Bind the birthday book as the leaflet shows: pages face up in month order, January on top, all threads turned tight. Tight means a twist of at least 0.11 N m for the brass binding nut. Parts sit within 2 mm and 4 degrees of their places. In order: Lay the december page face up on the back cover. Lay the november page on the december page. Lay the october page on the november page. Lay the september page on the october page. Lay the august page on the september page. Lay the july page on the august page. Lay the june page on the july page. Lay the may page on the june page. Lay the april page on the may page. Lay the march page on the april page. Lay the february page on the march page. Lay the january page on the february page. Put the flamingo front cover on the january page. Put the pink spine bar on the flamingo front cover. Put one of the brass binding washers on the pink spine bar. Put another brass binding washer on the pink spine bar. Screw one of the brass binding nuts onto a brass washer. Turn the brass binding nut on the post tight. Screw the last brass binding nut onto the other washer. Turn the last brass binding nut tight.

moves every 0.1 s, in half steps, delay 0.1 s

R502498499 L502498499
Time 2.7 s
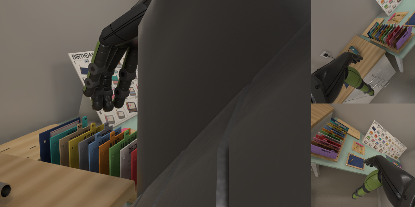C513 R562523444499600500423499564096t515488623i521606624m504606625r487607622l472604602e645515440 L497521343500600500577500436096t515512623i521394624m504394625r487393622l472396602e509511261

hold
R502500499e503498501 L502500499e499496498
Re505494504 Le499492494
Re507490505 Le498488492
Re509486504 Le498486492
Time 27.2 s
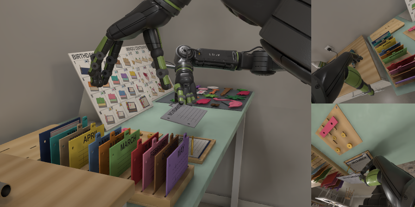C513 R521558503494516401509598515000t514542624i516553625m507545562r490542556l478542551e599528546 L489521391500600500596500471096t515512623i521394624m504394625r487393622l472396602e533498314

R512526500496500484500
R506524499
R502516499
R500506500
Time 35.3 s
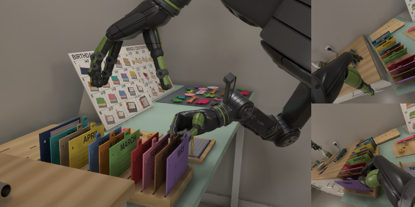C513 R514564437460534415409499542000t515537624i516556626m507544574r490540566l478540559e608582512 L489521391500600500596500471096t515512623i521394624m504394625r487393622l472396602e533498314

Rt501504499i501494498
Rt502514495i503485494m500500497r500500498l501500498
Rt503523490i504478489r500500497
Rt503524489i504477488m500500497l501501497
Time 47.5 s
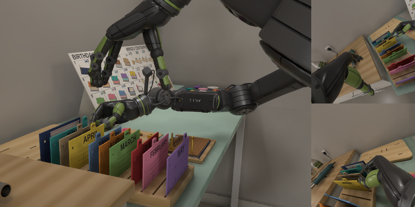C513 R460564461460534415409499542001t515535624i516559626m506544574r490540566l479539560e573557517 L489521391500600500596500471096t515512623i521394624m504394625r487393622l472396602e534498314

R500500496
R502498499t500505500i500493499
hold
Rt501512496i502488496m500500499r500500499l500500499
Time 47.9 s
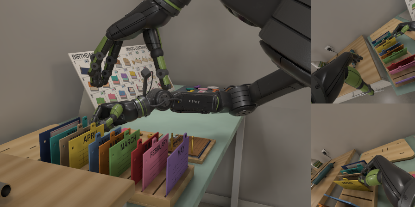C513 R459564460460534415409499542000t515538625i516554626m506544574r490540566l479539560e572558516 L489521391500600500596500471096t515512623i521394624m504394625r487393622l472396602e533498314

Rt502520492i504479491m501500497r500500497l501500497
R503496501t503526488i505473487
R503484501i505474487m500500497r500500497l501501497
R504472503m500500497r500500497l501501497
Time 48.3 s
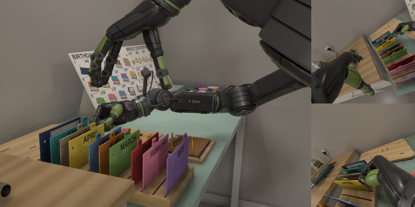C513 R459564460460534415409499542000t515540624i517552626m507544571r490540564l479539557e572558516 L489521391500600500596500471096t515512623i521394624m504394625r487393622l472396602e534498314

R505460509m500500497
R509452520m500500497r500500497l500500498
R520448544
R529448568m500500497r500501497l500500498
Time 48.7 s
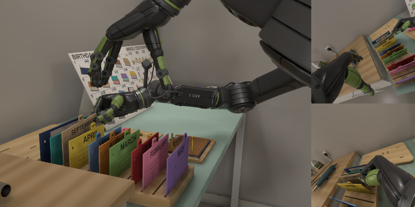C513 R460557462460534415410499543000t515541624i517552626m506544568r490540561l479540554e572555518 L489521391500600500596500471096t515512623i521394624m504394625r487393622l472396602e534498314

R539448590499498498500
R545452603m500500497r500501498l500501498
R547460611499500498500
R550472605497500495500
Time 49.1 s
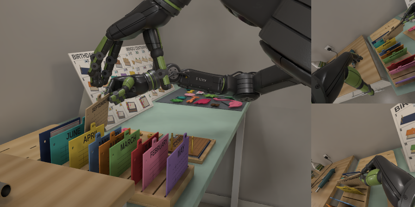C513 R468546480460534415409500542000t514541624i517552626m506544565r490541558l479540552e581548531 L489521391500600500596500471096t515512623i521394624m504394625r487393622l472396602e534498314

R556486579492500477500t505524489m500501499r500501499l500501499
R559496543486502459500
R557500520483504450500
R554504511482504448500r499501499
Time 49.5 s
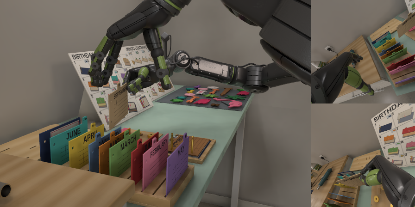C513 R478543496463535414410512543000t514541624i517552626m506544563r490542557l478541551e592542539 L489521391500600500596500471096t515512623i521394624m504394625r487393622l472396602e534498314

R551506508483504450500
R551506508485504449500
R551508506484502447500
R552510507482502448500
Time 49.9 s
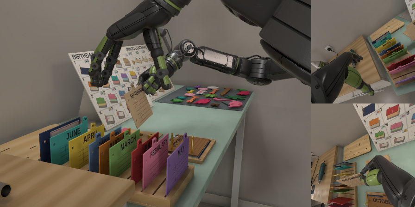C513 R491544499475535410427554541000t514541624i517552626m506545563r490542556l478542551e595535543 L489521391500600500596500471096t515512623i521394624m504394625r487393622l472396602e533498314

R552516507482504448500
R552522507482504448500
R551524506482502448500
R552528507484502447500
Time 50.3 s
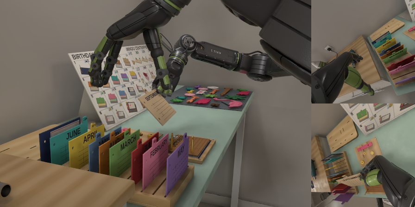C513 R503548500485530406455583533000t514541624i517552626m506545563r490542556l478542551e596532544 L489521391500600500596500471096t515512623i521394624m504394625r487393622l472396602e533498314

R551530506485502449500
R553530505483504450500
R551530506484504452500
R547528506484502456500
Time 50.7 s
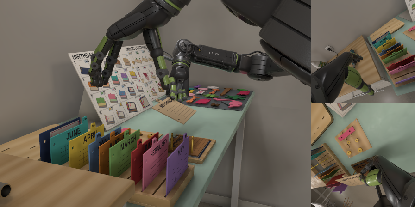C513 R514554502492521403491597522000t514541624i517552626m506545563r490542556l478542551e597533544 L489521391500600500596500471096t515512623i521394624m504394625r487393622l472396602e533498314

R537526504488500466500
R526528501492500474500
R516526500497500486500t506524489r500501500
R506522499499500494500
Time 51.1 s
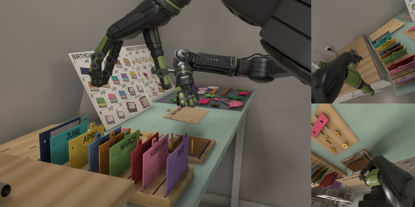C513 R522559503495514401515598513000t514541624i517552626m506545563r490542556l478542551e597535544 L489521391500600500596500471096t515512623i521394624m504394625r487393622l472396602e533498314

R502514499
R502508499
hold
R502500499
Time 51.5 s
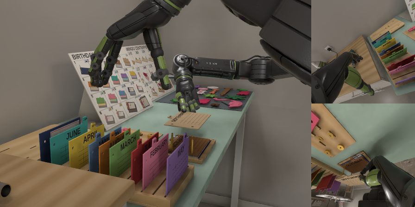C513 R523564503496513401520597512000t515541624i517552626m506545563r490543556l478542551e597536543 L489521391500600500596500471096t515512623i521394624m504394625r487393622l472396602e533498314

hold
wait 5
R499498498
hold
hold
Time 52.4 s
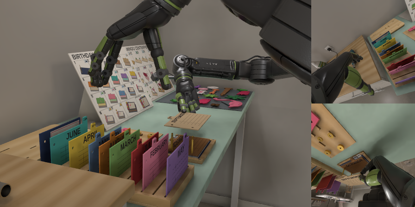C513 R523564503496513401520597512000t515541624i517552626m506545563r490543556l478542551e597536543 L489521391500600500596500471096t515512623i521394624m504394625r487393622l472396602e533498314

hold
R503500498
R504504495503498501500
R504510495
R503516496
